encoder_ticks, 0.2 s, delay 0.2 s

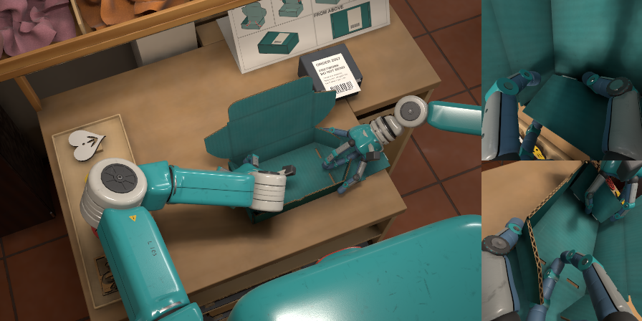R joints 45 56 -64 99 124 -42 15, 416 -121 31, -4 85 -53, 100 4 -1, 126, tips 0 -66 123, 7 0 124, 0 90 113, -4 0 124. L joints 87 30 -100 112 -134 80 -20, 448 84 37, 56 9 -83, -53 -72 -44, 70, tips 0 43 124, 43 0 123, 0 -41 123, -40 0 124. Torso joints 473. Base. Camera -56 225 1168, 43 -13 -89, -33 -94 -2
2561,2684,1315,3171,3460,1576,2223,126,0,-66,123,7,0,124,0,90,113,-4,0,124,3034,2387,907,3325,524,2960,1823,70,0,43,124,43,0,123,0,-41,123,-40,0,124,473,0,0,2048

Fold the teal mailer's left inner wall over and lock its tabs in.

2562,2684,1316,3170,3461,1575,2222,126,0,-65,123,4,0,123,0,86,116,-3,0,123,3034,2387,906,3325,524,2960,1823,65,0,39,123,40,0,123,0,-40,123,-40,0,123,473,0,0,2048
